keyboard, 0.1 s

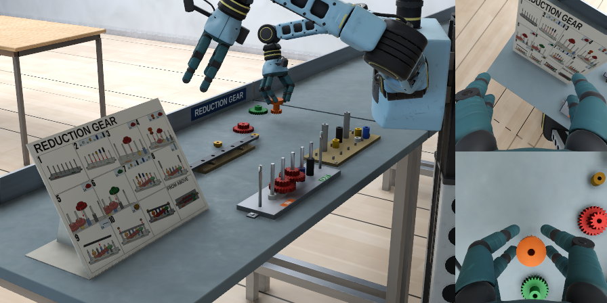R 171 648 2350, 14 94 -31, -91 0 -41, 29, tips 19 -24 131, 19 21 130, -19 29 131, -19 -29 131. L -59 330 1390, -47 88 1, 3 0 100, 112, tips 19 66 131, 19 -66 131, -19 -66 131, -19 66 131. Base. Camera 733, 0 34 94, 100 0 0

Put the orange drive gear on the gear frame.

R> a6 r5 s21 e1 z3 middle 0 -1 0 ring 0 1 0
